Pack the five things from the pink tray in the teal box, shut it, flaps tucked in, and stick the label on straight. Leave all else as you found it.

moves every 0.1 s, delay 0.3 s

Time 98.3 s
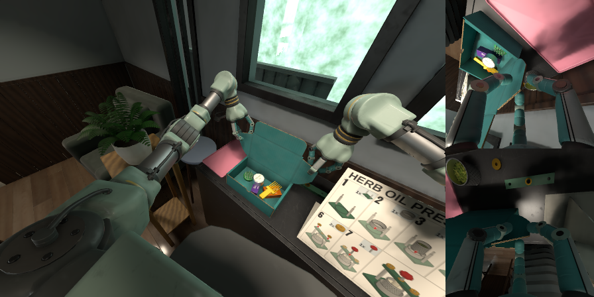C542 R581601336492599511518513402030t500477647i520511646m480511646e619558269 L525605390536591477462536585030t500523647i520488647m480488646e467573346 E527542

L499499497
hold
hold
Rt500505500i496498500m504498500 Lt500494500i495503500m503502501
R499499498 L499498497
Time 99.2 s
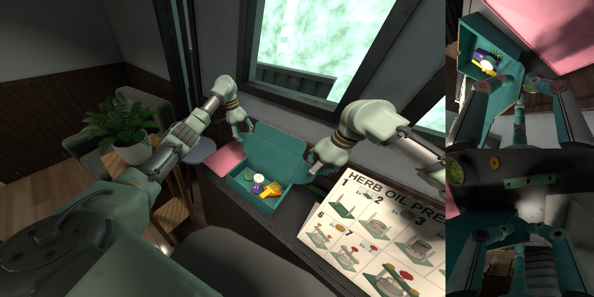C542 R581603336492599511518513402023t500481647i517510646m483510647e618561269 L525608389536591477462536585022t500518647i516491647m483490647e467575346 E527542

R499498498t500505500i496498500m504498500 Lt500494500i495503500m505503500
Rt500505500i496498500m504498500 L499498497t500494499i495503499m505503499
R499498498t500505500i496498500m504497500 Lt500493499i499501499m505503499
R499499498t500505500i496498500m505497500 Lm505503500
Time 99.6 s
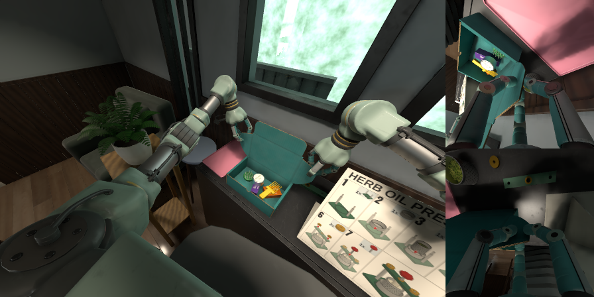C542 R581603336491599511518513402013t500487647i513508646m487507647e619561269 L524608389536591477462536585010t500512647i511493647m488493647e466576346 E527542

R499499498t500505500i496498500m501500500 L499498496m504503500
R499499498t500500499i495497499m500500499 Li496502498m501501499
Rt500499499i495497500 Lt500491495i489506494m508505494
Ri495497499 Lt500485491i482511489m515509489
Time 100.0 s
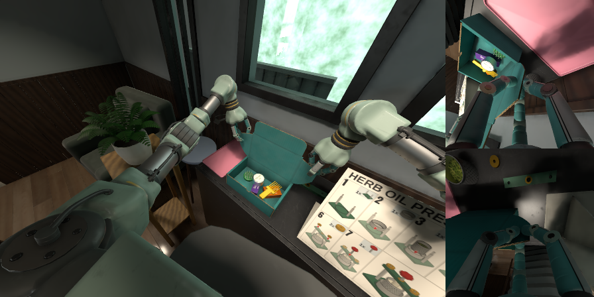C542 R581603336491599511518513402005t500492647i510506647m490506648e619561268 L524608389535591477462536585004t500508648i512493648m493496647e466575346 E527542

Rt500508497i492496495m509494495 Lt500482489i478513485m519511486
Rt500515493i485493489m517490490
Rt500519490i480490485m522487486 Lt500488493i485509491m512508492
hold
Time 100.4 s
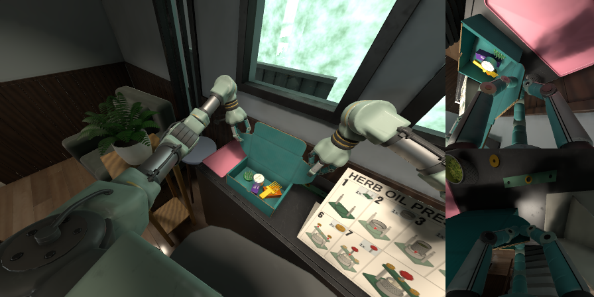C542 R581603336491599511518513402004t500491647i507503648m489507647e619561268 L524608389535591477462536585000t500506647i510494647m495496646e466576346 E527542

hold
R500498498i481489486
L499497497
R500497498
hold
L499497498
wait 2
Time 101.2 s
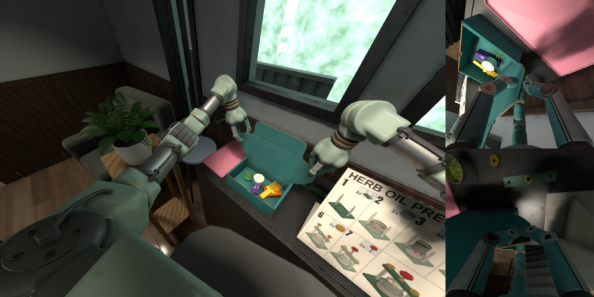C542 R580603335491599511518513402000t500495646i506503646m492506646e619561268 L524608388535591477462536585000t500506647i510494647m495496646e466576346 E527542

R497500496500506500500 L497499496500494499500
R495501493500512499500 L494500493500488497500
R492501491501518499500m519487486 L492501490500482496500
R491500491501521499500 L491500488500480495500t500487493i483509490m513508491
R490500491501522499500 L491499487500479495500t500485491i481510488m514509489
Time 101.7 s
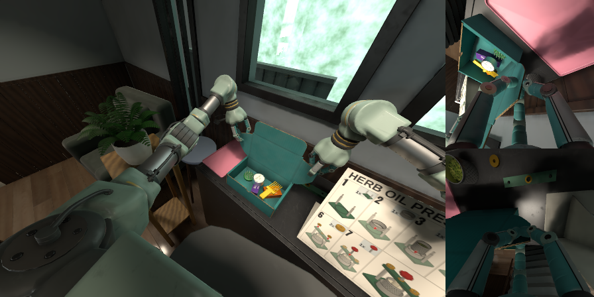C542 R580603335491599511517513402000t500495646i507503646m492506646e619561268 L524608388536591478461536585000t500506647i510494647m495496646e465576346 E527542

R490500492501522499500i481490486 L493499486499479495500t500484490i479511486m516511487
R489500493502522499500 L494499486499479494500t500483490i478512486m517511487
R488500493502522499500 L495499486500479494500
R488500494502523499500 L496499485500479494500
